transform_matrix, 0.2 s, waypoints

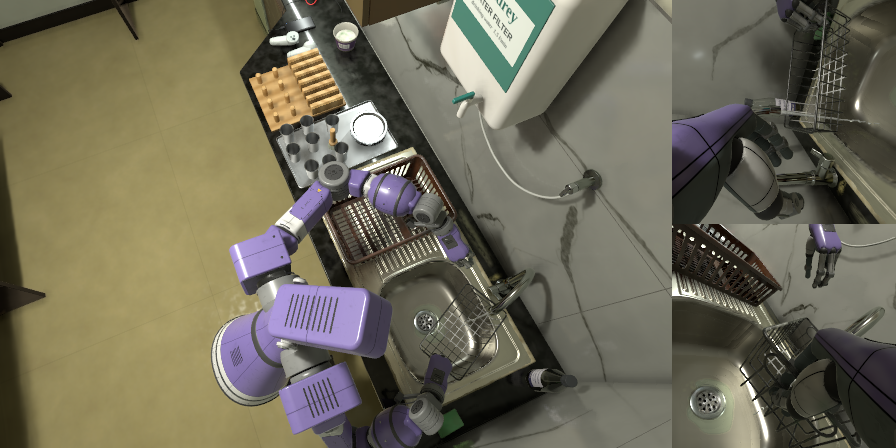R 412 -237 959, 30 10 -95, 67 68 29, 0, tips 19 48 122, 25 54 127, 5 40 120, -10 44 55. L 618 22 1077, 62 -13 -78, 16 99 -3, 40, tips 15 -20 124, 24 -74 126, 6 -74 125, -10 -40 66. Base. Camera 137 -168 2293, 12 33 -94, 92 -39 -2
right matrix: -0.678 0.671 0.302 0.412 0.723 0.683 0.105 -0.237 -0.136 0.289 -0.948 0.959; gripper: 0.000; thumb: 0.019 0.048 0.122; index: 0.025 0.054 0.127; middle: 0.005 0.040 0.120; ring: -0.010 0.044 0.055
left matrix: -0.769 0.161 0.619 0.618 0.103 0.986 -0.128 0.022 -0.631 -0.035 -0.775 1.077; gripper: 0.040; thumb: 0.015 -0.020 0.124; index: 0.024 -0.074 0.126; middle: 0.006 -0.074 0.125; ring: -0.010 -0.040 0.066
base: 0.000 0.000 0.000

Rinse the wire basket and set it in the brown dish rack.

right matrix: -0.686 0.661 0.303 0.412 0.718 0.683 0.134 -0.237 -0.118 0.310 -0.943 0.963; thumb: 0.019 0.074 0.108; index: 0.017 0.029 0.115; middle: 0.005 0.037 0.118; ring: -0.010 0.043 0.056
left matrix: -0.769 0.161 0.619 0.617 0.103 0.986 -0.128 0.022 -0.631 -0.035 -0.775 1.077; gripper: 0.039; thumb: 0.015 -0.019 0.125; ring: -0.010 -0.041 0.066
base: 0.001 0.000 0.000
